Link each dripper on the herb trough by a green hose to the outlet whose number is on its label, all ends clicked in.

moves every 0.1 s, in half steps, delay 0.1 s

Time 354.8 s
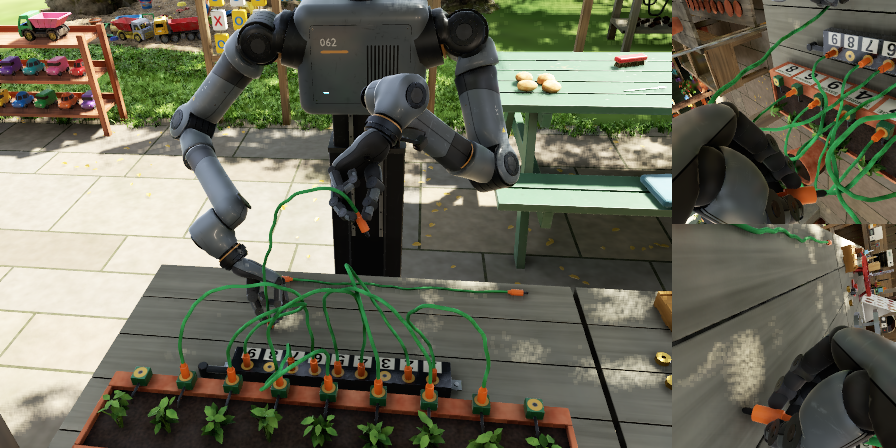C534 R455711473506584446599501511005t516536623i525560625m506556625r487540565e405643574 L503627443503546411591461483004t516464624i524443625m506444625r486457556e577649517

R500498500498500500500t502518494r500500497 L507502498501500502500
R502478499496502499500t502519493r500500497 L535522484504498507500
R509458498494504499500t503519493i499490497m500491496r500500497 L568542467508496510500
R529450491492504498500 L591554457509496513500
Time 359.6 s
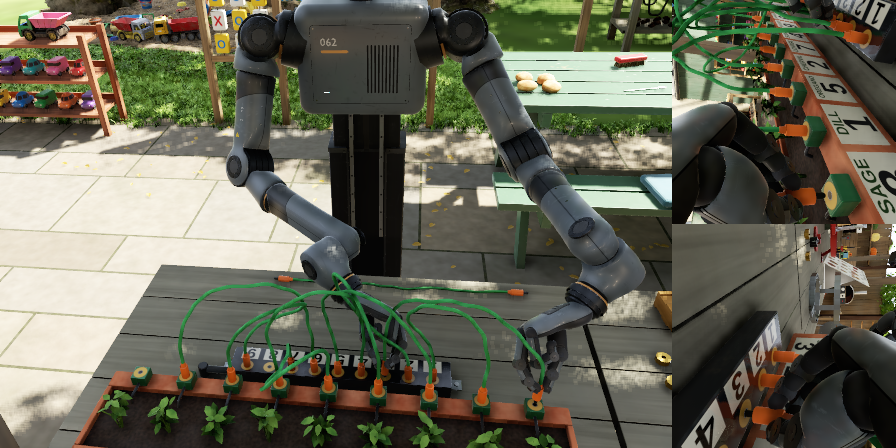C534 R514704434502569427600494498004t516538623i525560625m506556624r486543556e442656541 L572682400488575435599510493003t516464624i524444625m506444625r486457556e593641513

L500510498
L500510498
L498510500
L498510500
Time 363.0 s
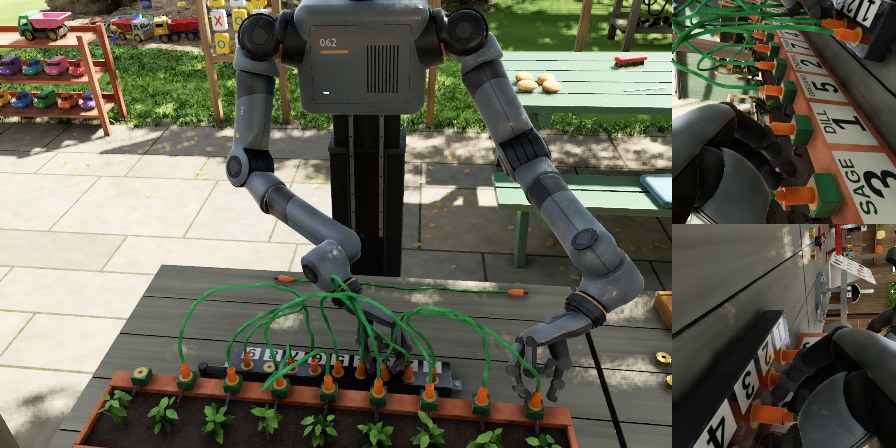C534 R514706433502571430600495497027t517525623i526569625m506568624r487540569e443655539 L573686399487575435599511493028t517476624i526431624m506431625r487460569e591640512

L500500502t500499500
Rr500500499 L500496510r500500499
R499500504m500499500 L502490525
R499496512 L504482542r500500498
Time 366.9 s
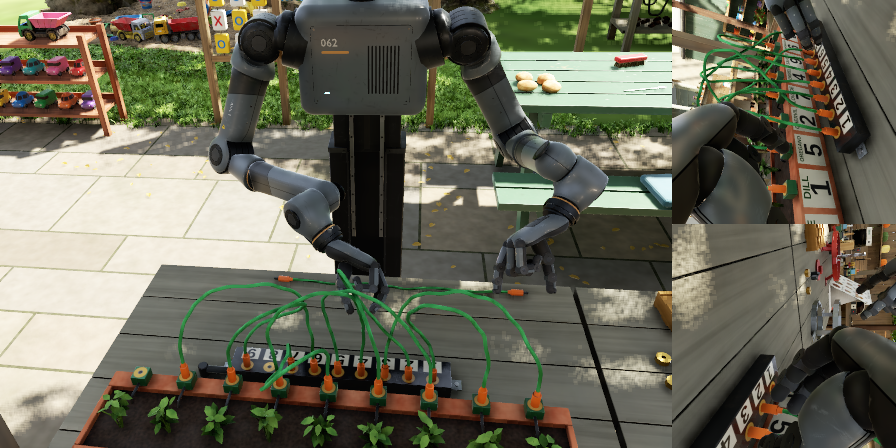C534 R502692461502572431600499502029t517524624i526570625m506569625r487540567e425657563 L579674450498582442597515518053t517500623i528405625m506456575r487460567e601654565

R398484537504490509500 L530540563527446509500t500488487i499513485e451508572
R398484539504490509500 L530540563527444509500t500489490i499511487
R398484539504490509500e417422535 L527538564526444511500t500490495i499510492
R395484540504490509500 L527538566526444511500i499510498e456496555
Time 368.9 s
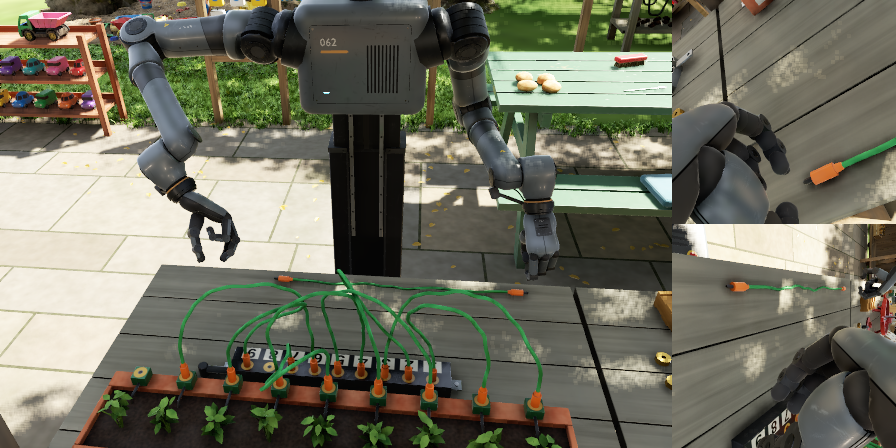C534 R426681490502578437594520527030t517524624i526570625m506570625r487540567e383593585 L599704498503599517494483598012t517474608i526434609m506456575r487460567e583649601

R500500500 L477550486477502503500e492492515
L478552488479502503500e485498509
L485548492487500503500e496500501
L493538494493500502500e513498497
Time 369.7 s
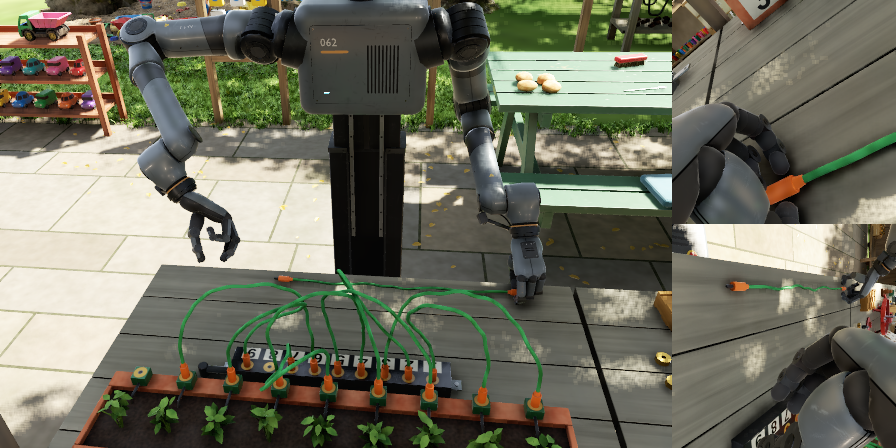C534 R426681490502578437594520527030t517524624i526570625m506570625r487540567e383594585 L594720494500600500496500600012t517474607i526434609m506456575r487460567e583647603

hold
Lt500497500i500502500
Lt500495500i500505500
hold
Li500504500
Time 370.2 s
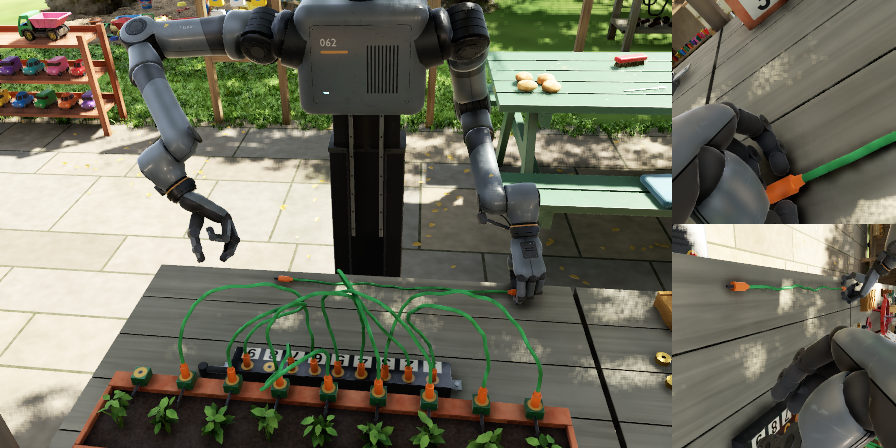C534 R426681490502578437594520527030t517524624i526570625m506570625r487540567e383594585 L594720494500600499496501600009t517471607i526436608m506456575r487460567e583647603

Li500504500
Li500504501
Lt500498501i500504501
Lt500500499i500501500
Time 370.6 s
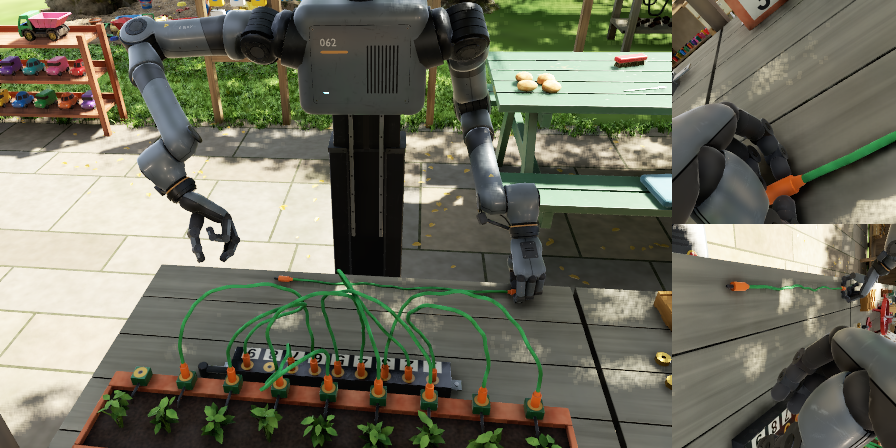C534 R426681490502578437594520527030t517524624i526570625m506570625r487540567e383594585 L594720494500600499496501600003t517469607i525441609m506456575r487460567e583647603

Lt501494497i500506496m500500497r500500498
Lt501488494i499510493r500500497
Lt502487494i499512493m500500497r500500497
Lt502486495i499512494m500500497r500500497
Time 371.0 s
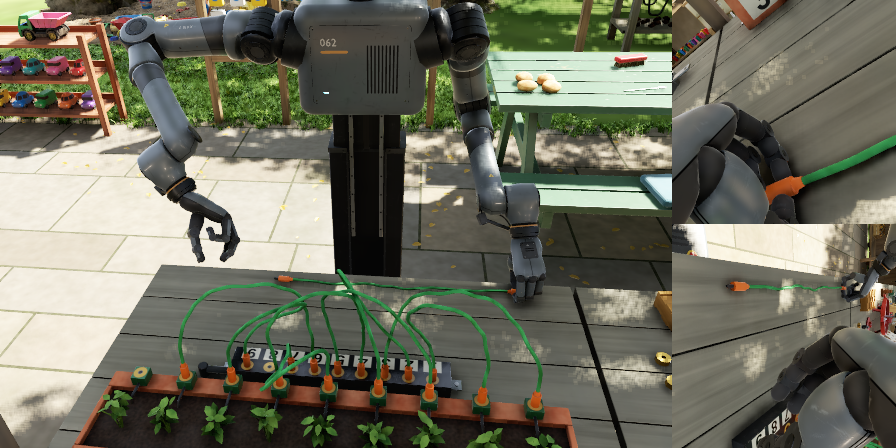C534 R426681490502578437594520527030t517524624i526570625m506570625r487540567e383594585 L594720494500600500496500600001t517467606i525443607m506456573r487460565e583647603

Li499512494m500500497r500500497
Li499512494m500500497r500500497
Lm500500497r500500497
hold
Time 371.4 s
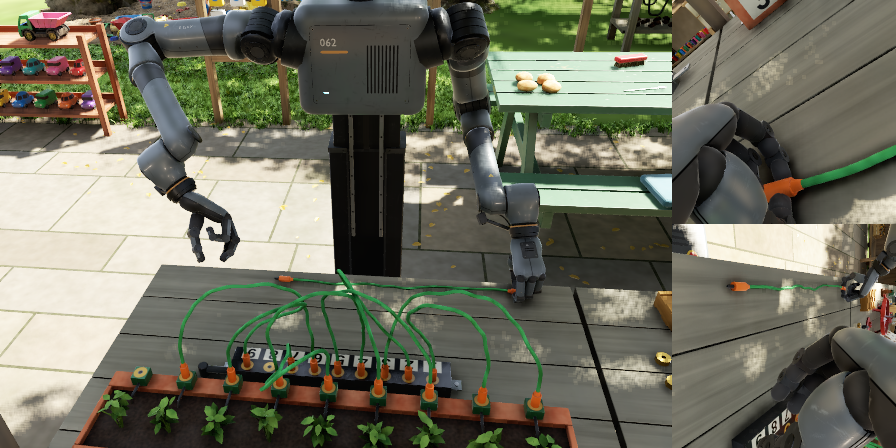C534 R426681490502578437594520527030t517524624i526570625m506570625r487540567e383594585 L594720494500600500496500600000t516466606i525443608m506456569r487460561e583647603

Lt504487494i499513493m500500497r500499497
L500500500
L500484500m500500497
L497464497m500499498r500499499
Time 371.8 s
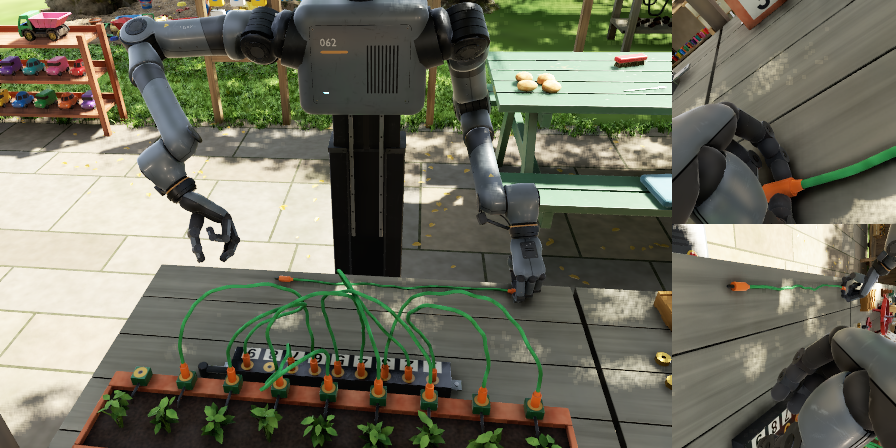C534 R426681490502578437594520527030t517524624i526570625m506570625r487540567e383594585 L594720494500600500495500600000t516466606i525444608m506456566r487459558e583647603

L485448484498502501500
L472438472497504503500
L455432456496504507500
L442428442496506509500
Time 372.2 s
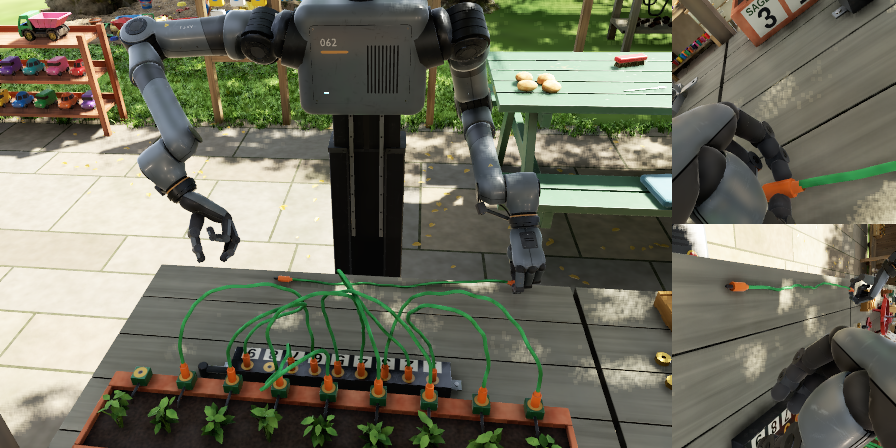C534 R426681490502578437594520527030t517524624i526570625m506570625r487540567e383594585 L591710491499600499497501600000t515466606i525444608m506455564r487458557e584647603

L434426434496508509500
L430426433494508509500
L430426433493506511500
L430424433493506511500
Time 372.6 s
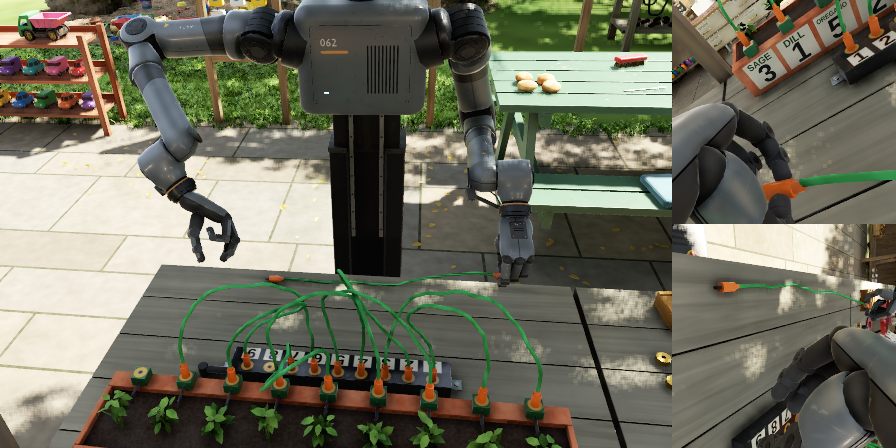C534 R426681489502578437594520527030t517524624i526570625m506570625r487540567e383594585 L577694478493600495502505600000t515466606i525444608m506455564r487458557e585652594

L428424431493508511500
L430426431493508511500
L428426431493506511500
L429424435493506511500t506487494i499513492r500499499
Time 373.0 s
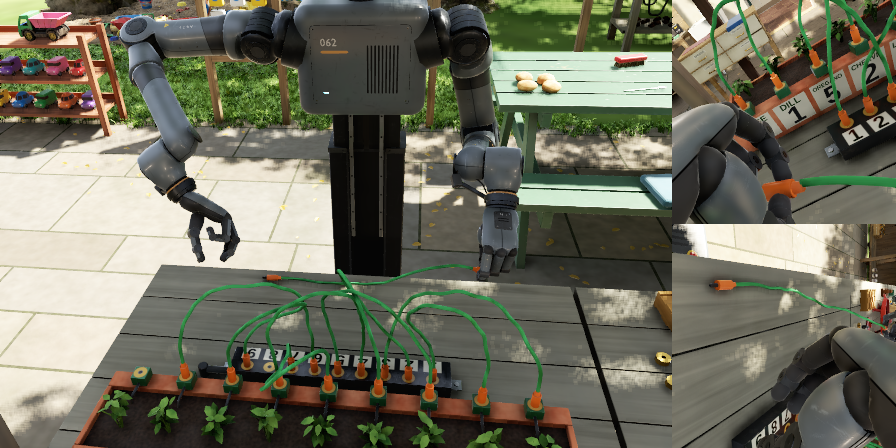C534 R426681490502578437594520527030t517524624i526570625m506570625r487540567e383594585 L561678463485598491506510599000t515466606i525444608m506455564r487458557e584659576

L428420443493508511500
L429416452493508511500
R504502501 L430410466493506511500
R508502500 L429406480493506511500e482496423
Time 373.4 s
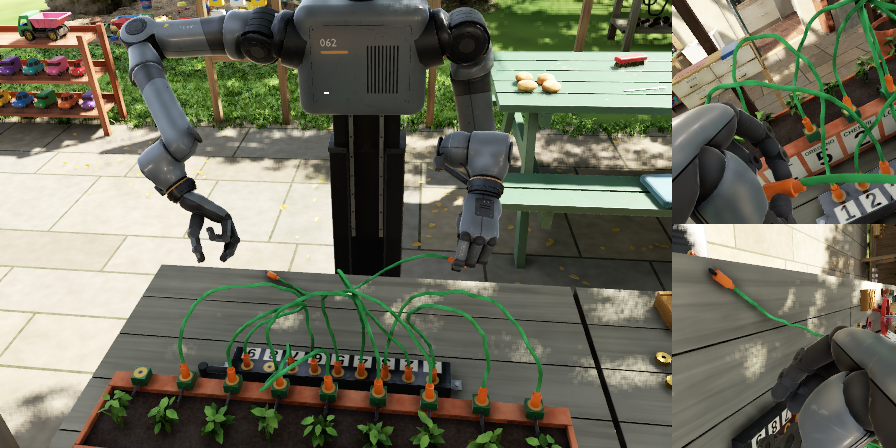C534 R426681489502578437594520527030t517524624i526570625m506570625r487540567e383594585 L546661451477596487510515598000t516466607i525444608m506455564r486457556e580662557

R518504502 L429402489493508511500e496488423
R528508503 L428400492493508511500e489484421
R536512503 L429400495493508511500
R545514503 L427400494493508511500e473476419
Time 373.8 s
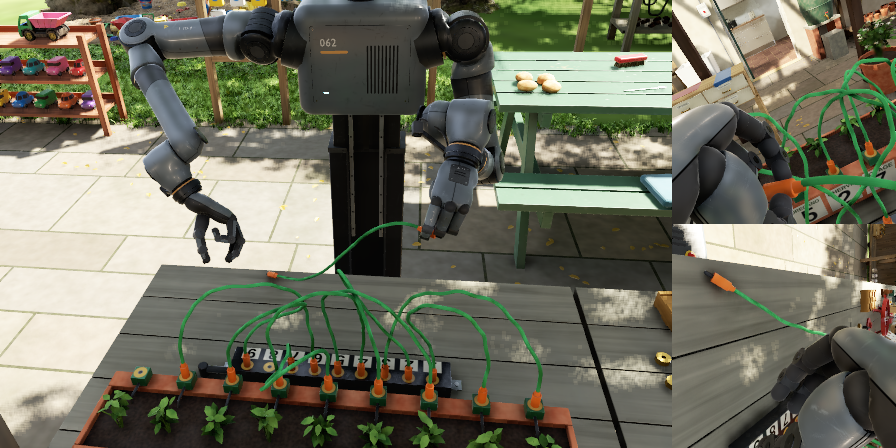C534 R430682490502578437594520527030t517524624i526570625m506570625r487540567e383594584 L530640448469594484514521597000t516466607i525444608m506455564r486457556e577660540

R547514503 L430402493493506511500e486466414
R547514501 L434408492493506511500e483462420
R549514504 L443418490493508511500
R549512504 L450430488493508511500e481466444
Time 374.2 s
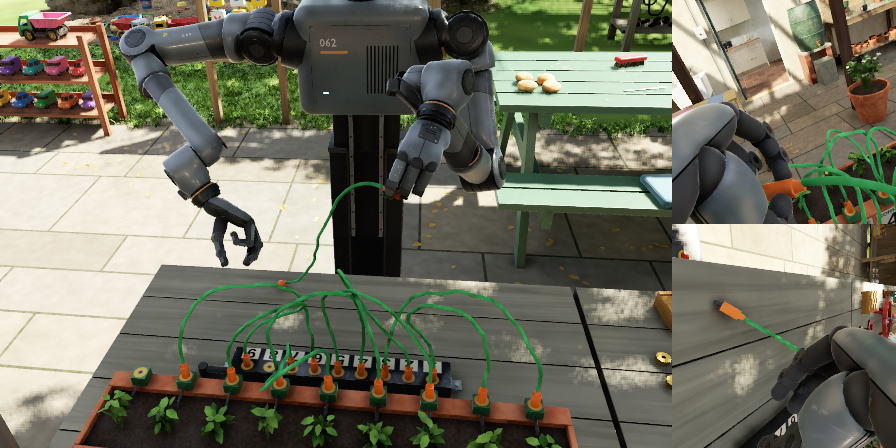C534 R439685490502578437594520527030t517524624i526570625m506570625r487540567e383599582 L515619446462590481517527595000t516466607i525444608m506455564r486457556e573653522

R545512503 L458444486493506511500e501468453
R538510503 L471460485496506509500e502474467
R531508501 L482472487496504507500e494484482
R520506503 L487482493497502505500
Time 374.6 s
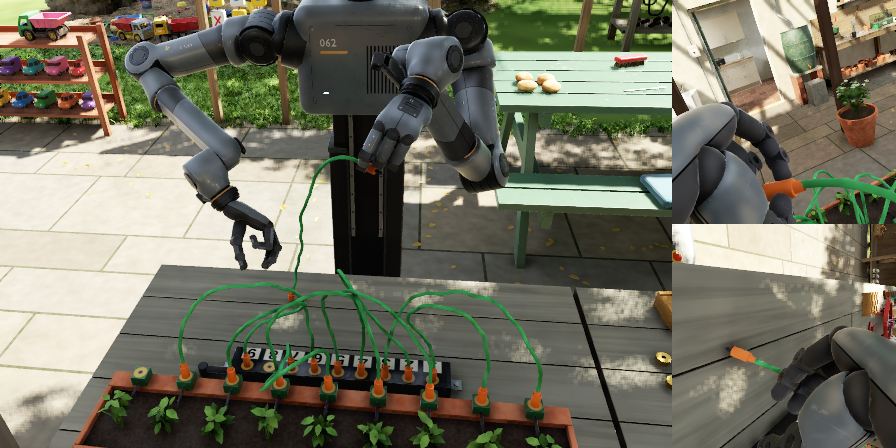C534 R449687491502578437594520527030t517524624i526570625m506570625r487540567e384608581 L506607443455587480520532593000t516466607i525444608m506455564r486457556e571647512

hold
R502500500 L498498500
hold
hold
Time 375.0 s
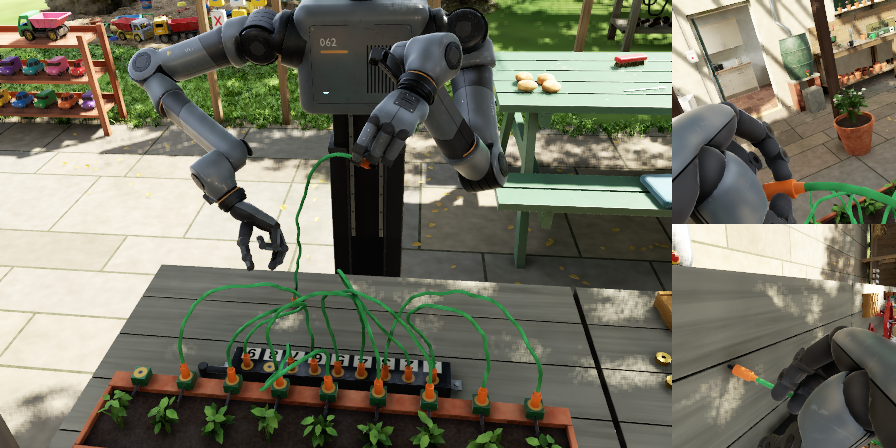C534 R452688491502578437594520527030t517524624i526570625m506570625r487540567e385611582 L504605442453586479520534592000t516466607i525444608m506455564r486457556e570646511

hold
hold
hold
hold
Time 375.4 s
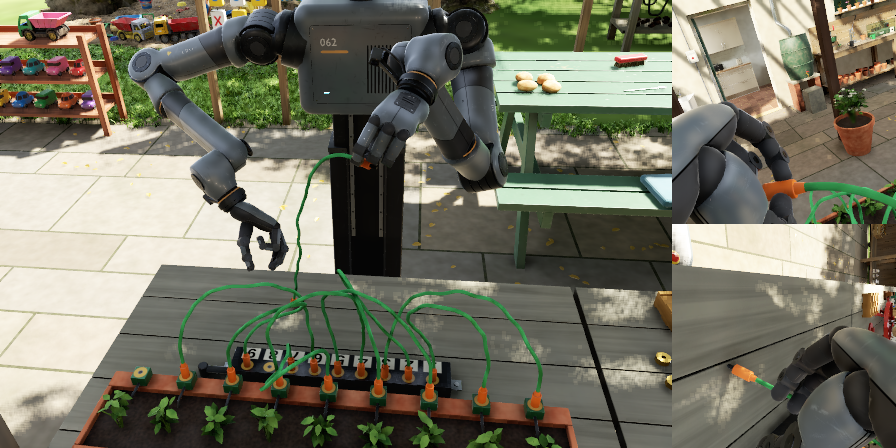C534 R452688491502578437594520527030t517524624i526570625m506570625r487540567e385611581 L504605442453586479520534592000t516466607i525444608m506455564r486457556e570646511

hold
hold
hold
hold
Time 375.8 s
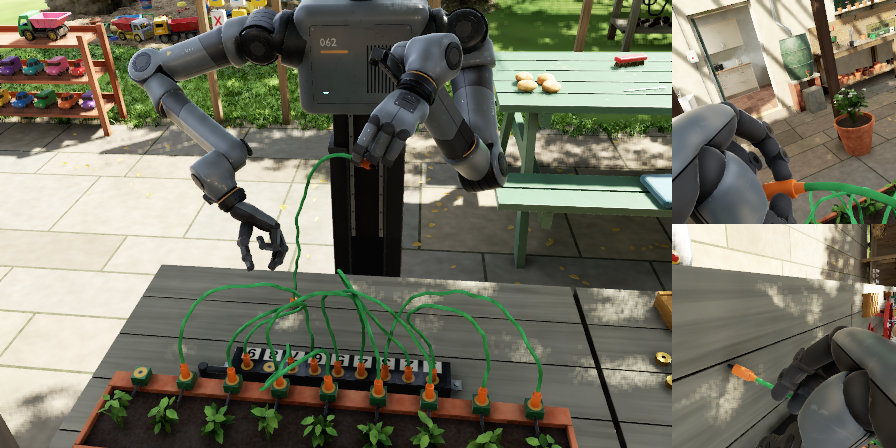C534 R452688491502578437594520527030t517524624i526570625m506570625r487540567e385611581 L504605442453586479520534592000t516466607i525444608m506455564r486457556e570646511

R523512508507502496500
R544528513514504493500
R554538513518504492500
R551542510521504491500
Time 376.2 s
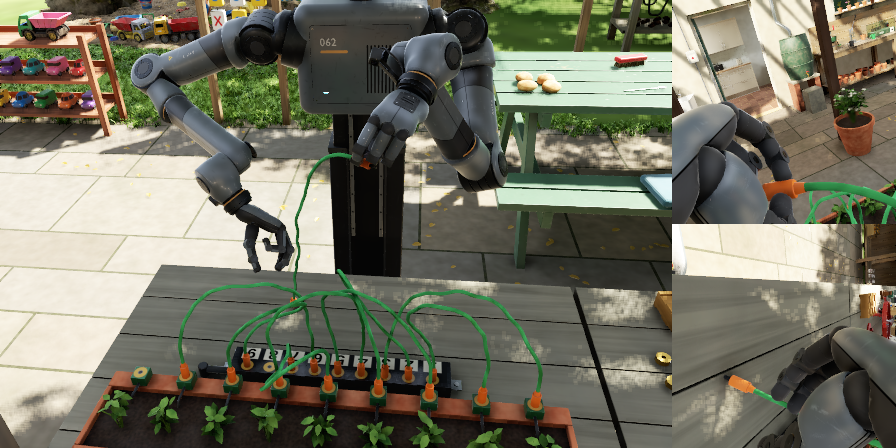C534 R456691493503581441595516527030t517524624i526570625m506570625r487540567e387616581 L504605442453586479520534592000t516466607i525444608m506455564r486457556e570646511

R541546502521504491500
R529550493518504492500
R516548485516504494500
R506540483512502495500
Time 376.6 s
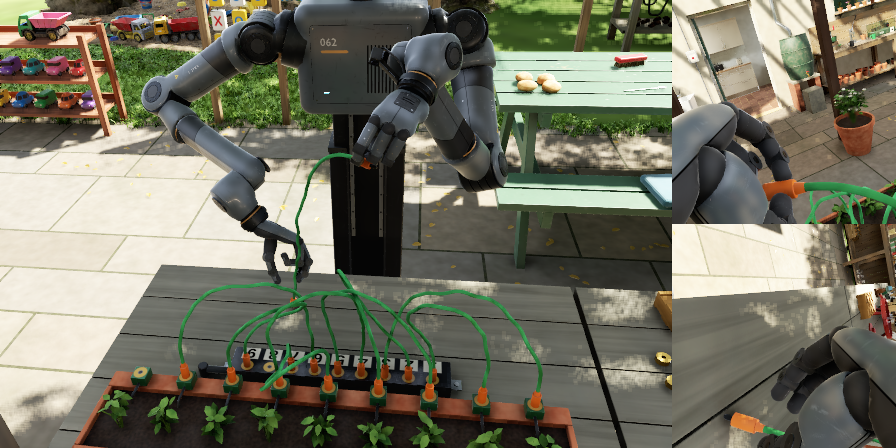C534 R465701493507588453596506526030t517524624i526570625m506570625r487540567e392627575 L504605442453586479520534592000t516466607i525444608m506455564r486457556e570646511

R504528484
R502516490
R501508496
Lt506487494i499513491
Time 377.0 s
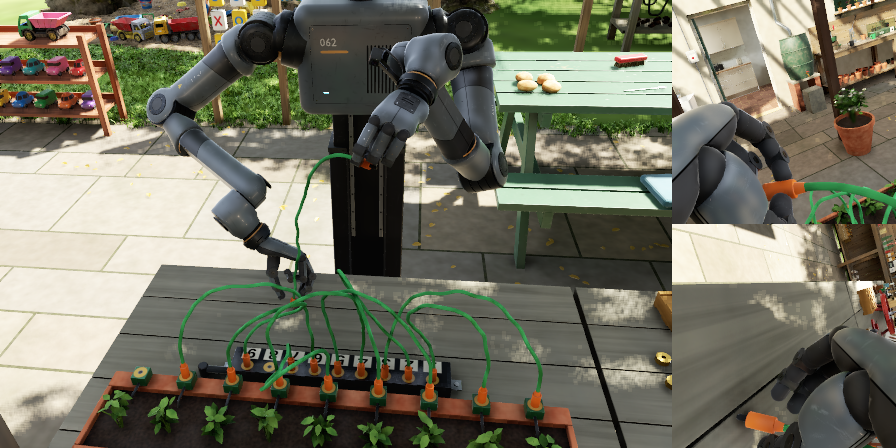C534 R467708491508590458597503525030t517524624i526570625m506570625r487540567e394632571 L504605442453586479520534592000t516466607i525444608m506455564r486457556e570646511

hold
hold
hold
hold
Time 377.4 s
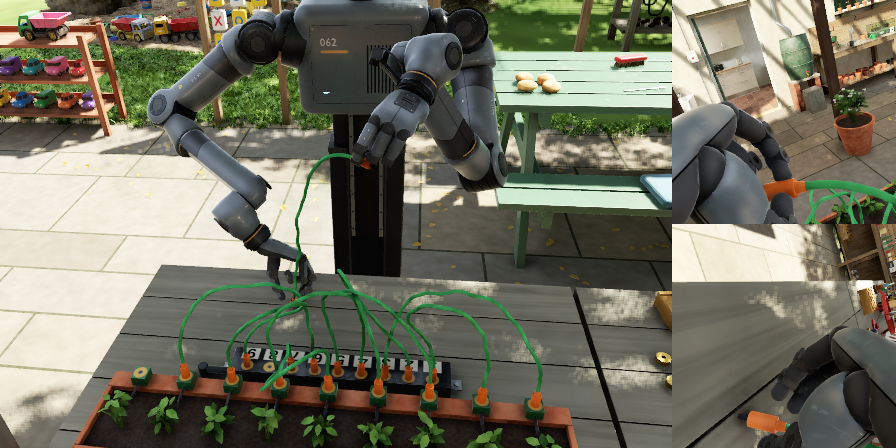C534 R467708490509590458597503525030t517524624i526570625m506570625r487540567e395632571 L504605442453586479520534592000t517466607i525444608m506455564r486457556e570646511

hold
hold
hold
hold
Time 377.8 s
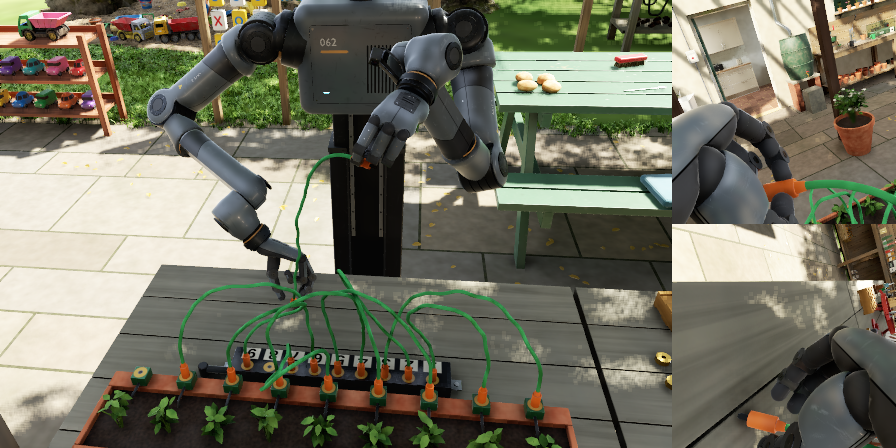C534 R467708490508590458597503525030t517524624i526570625m506570625r487540567e395632571 L504605442453586479520534592000t517466607i525444608m506455564r486457556e570646511

hold
hold
R501506494502500500500
R503514488504500501500t500505500i500497500m500496500
R503516488504500501500t500507500i500495500m500494500
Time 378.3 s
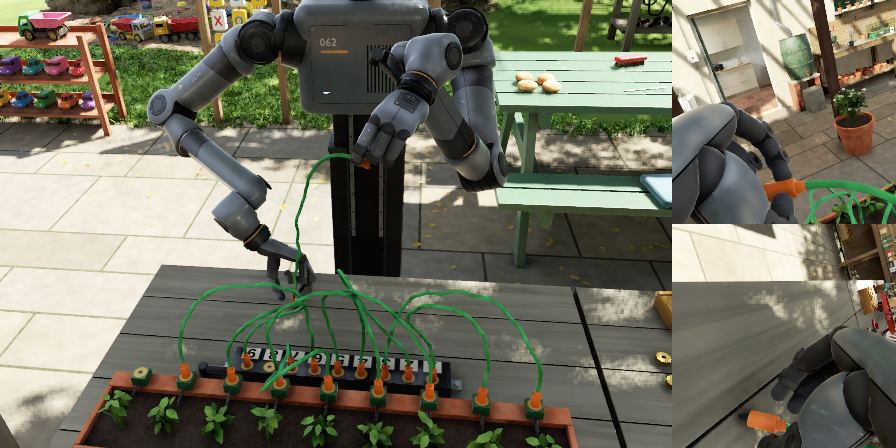C534 R467709490508590458597503525030t517524624i526570625m506570625r487540567e395632570 L504605442453586479520534592000t517466607i525444608m506455564r486457556e570646511

R502510492i499495500
R501504496t500506500i499495500m500494500
Rt500506500i499495500m500494500
Rt500506500i499494500m500494500
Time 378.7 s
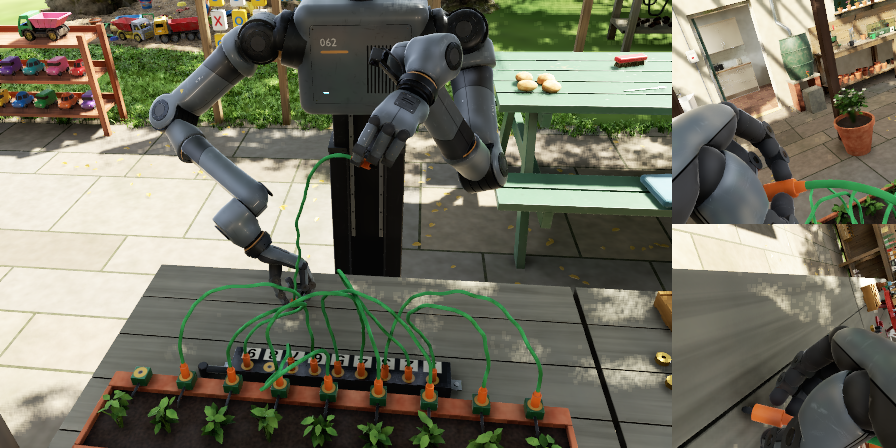C534 R467711488508591460597503525017t517531624i525565625m506563625r487540567e396634568 L504605442453586479520534592000t517466607i525444608m506455564r486457556e570646511

Rt500506500i499494500m500494500
Rt500501499i500499499m500494499
Rm500494499
Rt500505499i500497499m500498499
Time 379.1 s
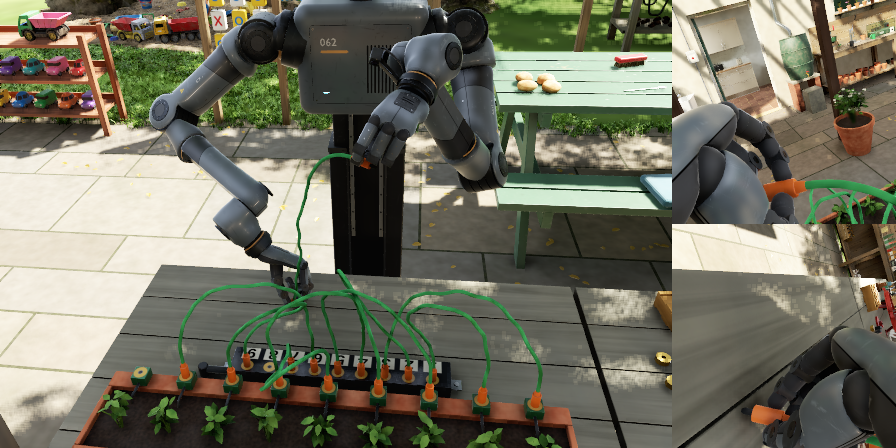C534 R467711488508591460597503525008t517534625i525561625m506557625r487540567e396634568 L504605442453586479520534592000t517466607i525444608m506455564r486457556e570646511

Rt501515496i499492498m500496497r500500498
Rt502522493i499488497m500492496r500500497
Rt503522492m500491495r500500497
Rr500500497
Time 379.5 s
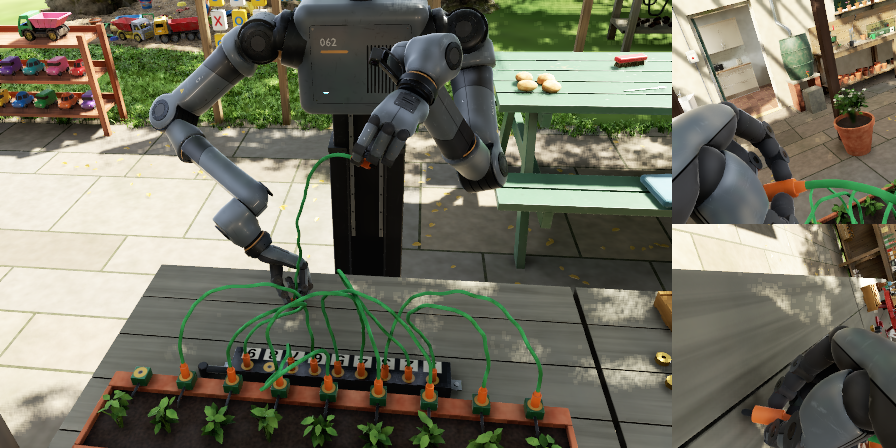C534 R467711488508591460597503525005t516536624i525560625m506555624r487540565e396634568 L504605442453586479520534592000t517466607i525444608m506455564r486457556e570646511

Rm500492496r500500497
Rr500500497
Rr500500497
hold
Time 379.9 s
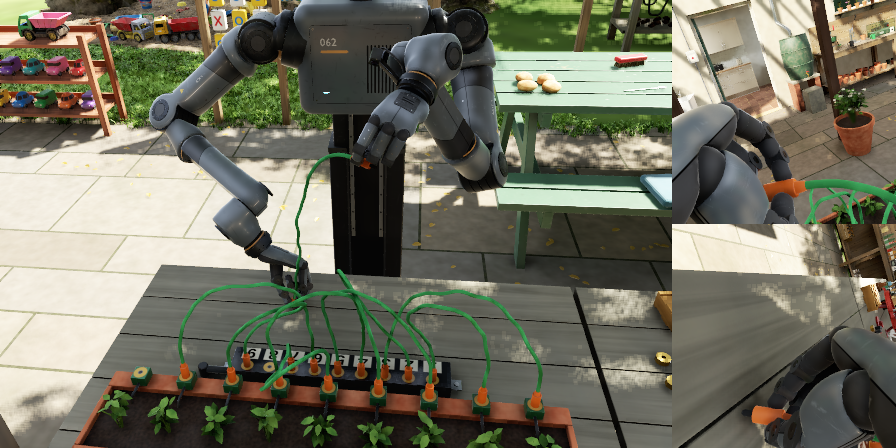C534 R467711488508591460597503525004t516536624i525560625m506555624r487540562e396634568 L504605442453586479520534592000t517466607i525444608m506455564r486457556e570646511

Rr500501497
hold
hold
Rr500501499
R500496500500502502500 L506512501502500500500
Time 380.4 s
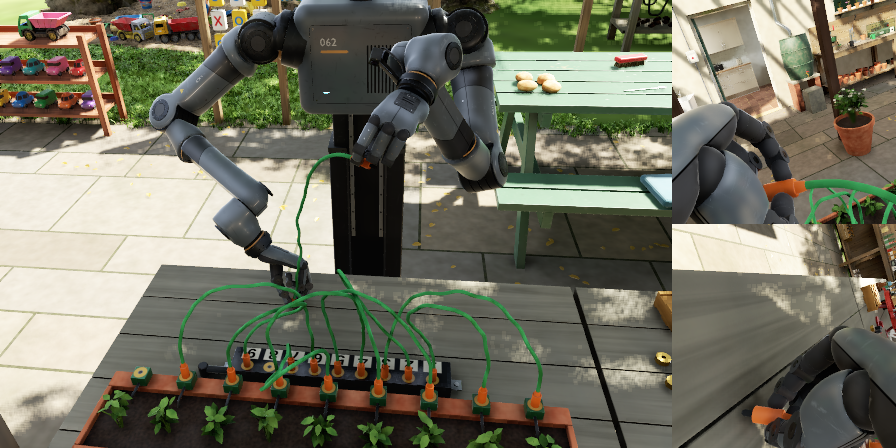C534 R467711488508591460597503525004t516536624i525560625m506555624r487541558e396634568 L504605442453586479520534592000t517466607i525444608m506455564r486457556e570646511

R500478498493504504500 L523546506505500503500
R501456496484504506500e494494525 L543580511507500506500
R501434486479506509500 L556600516509500506500
R498418473479506511500 L559608519511500507500
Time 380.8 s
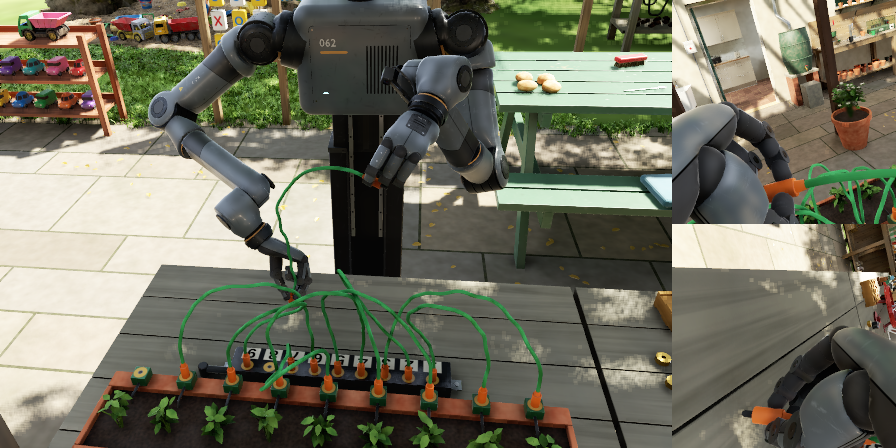C534 R467705487504588453597508522004t516537624i525560625m506555624r487542557e395633571 L510617443451585482519530593000t518466607i525444608m506455564r486457556e573651519

R496406456479506511500t503522492i499487496m500491496r500501499 L558610516511500507500
R495398445477506511500t503524490i499486495m500490495 L556614514511500507500
R494394439477508509500t504527489i499485495m500488494 L557614512511498505500
R499394438479508509500t504527488i499484494e501500469 L554614515511498505500
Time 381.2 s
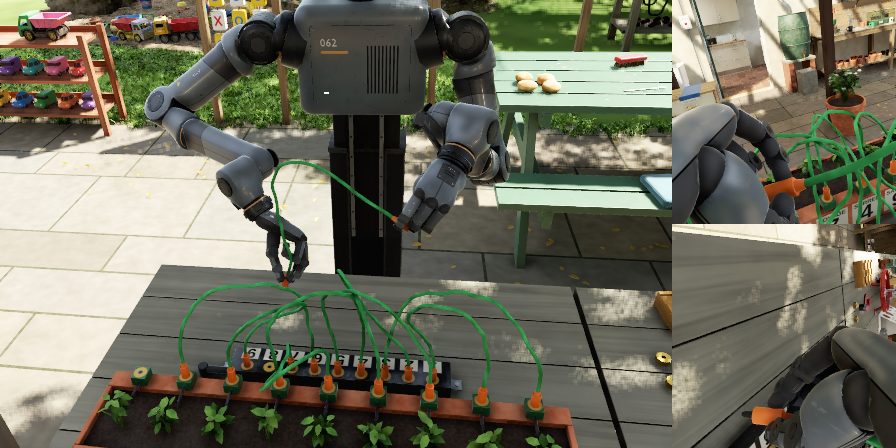C534 R466684477494579439597519515004t516537624i525560625m506555625r486543556e393631571 L522641447446584489518524596000t518466607i525444608m506455564r486457556e581659540

R510394443479506511500e509508457 L543612519511500507500
R520394443477506511500e513512446 L532616522511500507500
R530396444477506511500e521514433 L512618526511498507500
R539396444479506509500 L495618530511498507500
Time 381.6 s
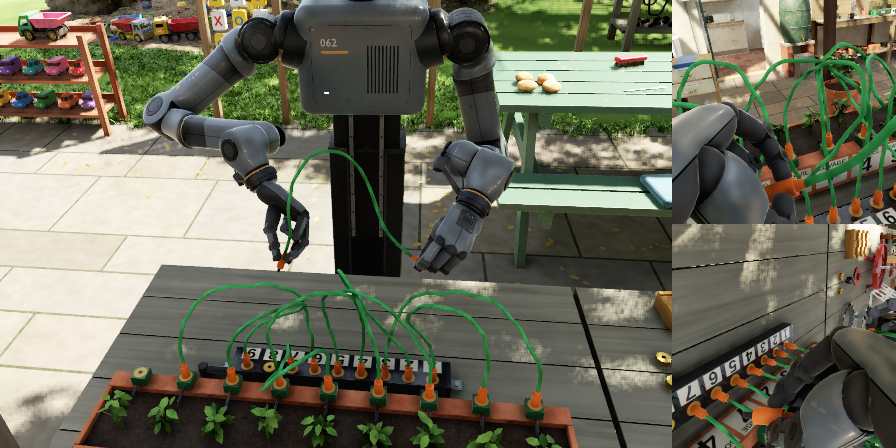C534 R468661464486568428596528507003t515538623i525560625m506555624r486543556e395631562 L530665451442582495516517597000t518466607i525444608m506455564r486457556e584661557

R541398444479508509500 L484618533511500507500
R540402446479508509500 L482618533509500504500
R539408450479506509500 L480616532509500504500
R535420459482504508500 L483610529511500507500
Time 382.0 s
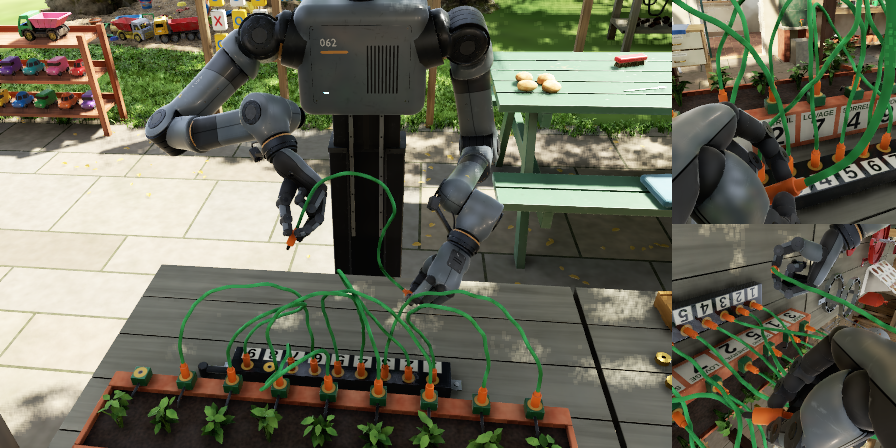C534 R476639451477555419594535497003t515538623i525560625m506554624r486543556e401632543 L527691458439579501515510598000t519466607i525444608m506455564r486457556e582661568

R524444471488502505500 L486596521511498507500
R515464481493502502500 L490582514511498507500
R506484491496502501500 L494564509509500506500t502487494i499514490
L499546504507500504500t501491497i499509494
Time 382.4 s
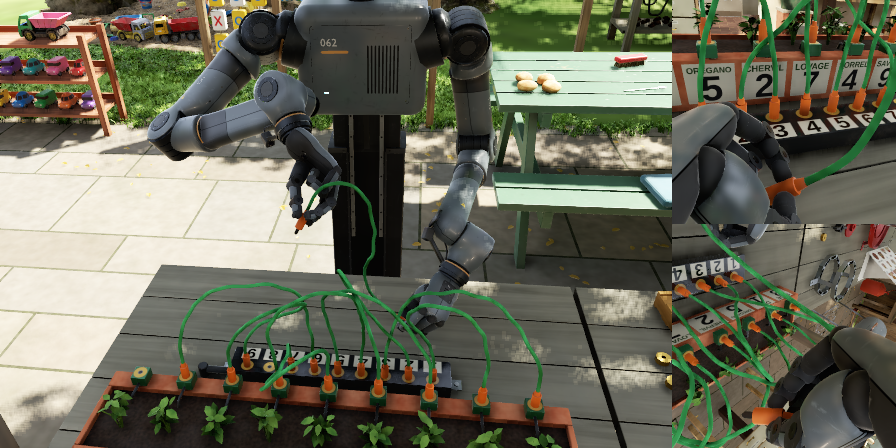C534 R481628445474547416592538492003t515537624i525560625m506554624r486543556e406629531 L524710463434575507514503599000t519466607i525444608m506455564r486457556e581661569

L502528500505500503500t501498500i500502499
L500516498t501501500i500499500
Lt501501500i500499500
L502500500t500502499i500498500
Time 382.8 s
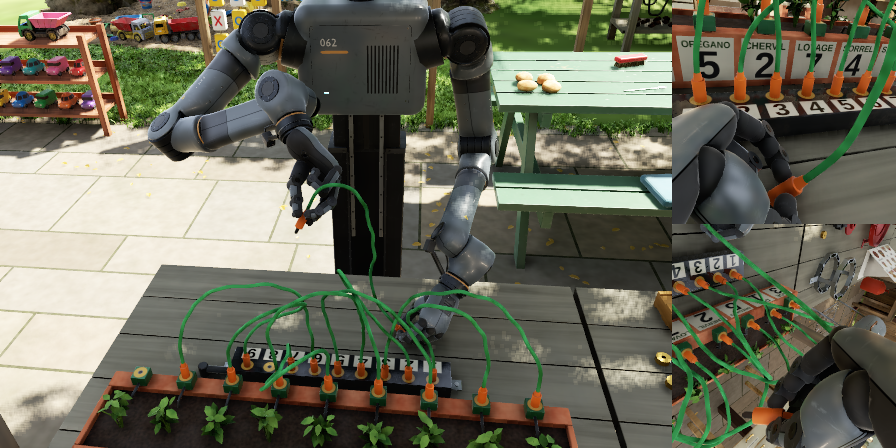C534 R481628445473547416592538492003t515537624i525560625m506554624r486543556e406629531 L524716463433573509514501599003t519468608i525442609m506455564r486457556e581661567

L510492500t500502500i500498500
L523482497t499507500i501491500m500501503r500501503
L541470494t499511501i501487500m500500506r500501505e517494504
L553460494t499508501i501490500m500500506r500501505
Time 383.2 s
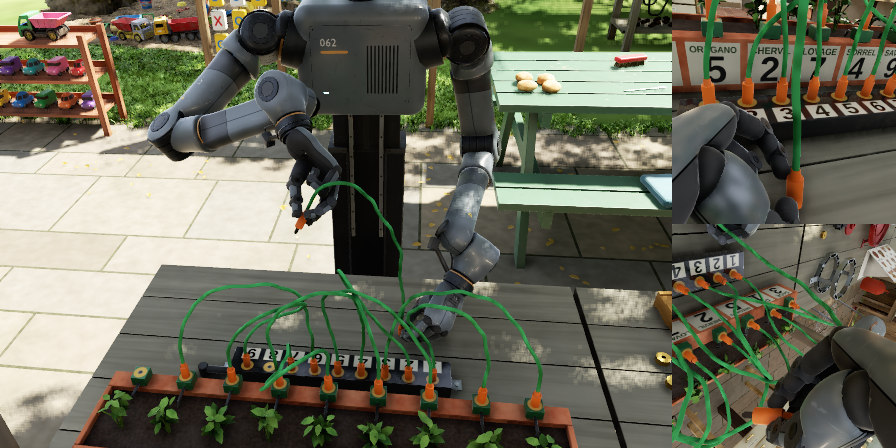C534 R481628445473547416592538492003t515537624i525560625m506554624r486543556e406629531 L527713462433574509514501599010t519472607i525436609m506456566r487458558e583661567

L561446503t499504500m500500506r500501505
L562436515m500501505r500501505
L557426535r500501504
L552422550m500500502r500501503
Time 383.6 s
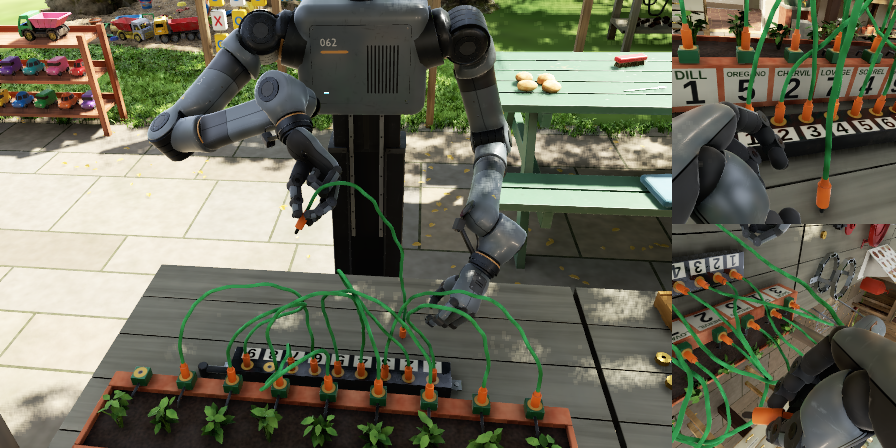C534 R481628445473547416592538492003t515537624i525560625m506554624r486543556e406629531 L540701464433574509514501599019t518478607i526429609m506456573r487459564e590658571

L543424558
L534432556m500500501
L522450543
L514470526
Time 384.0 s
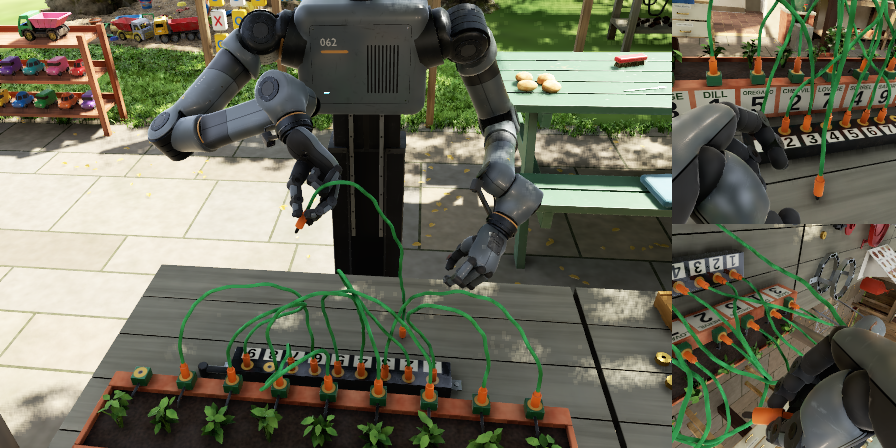C534 R481628445473547416592538492003t515537624i525560625m506554624r486543556e406629531 L548686476433574509514501599019t517478607i526429609m506456575r487460566e597652583

L506486510
L501496502
hold
hold
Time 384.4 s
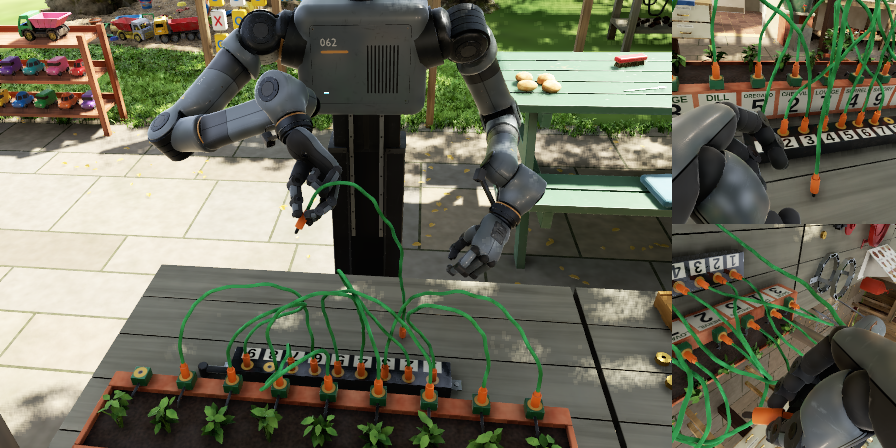C534 R481628445473547416592538492003t515537624i525560625m506554624r486543556e406629531 L550683478433573509514501599019t517478607i526429609m506457575r487460566e598650587

Li500500501
Lt500503505i500495507m500500506
Lt499513513i501483514m500491527
Lt499526515i502472513m500464545
Lt500530508i502473506m500441540
Lm500453521
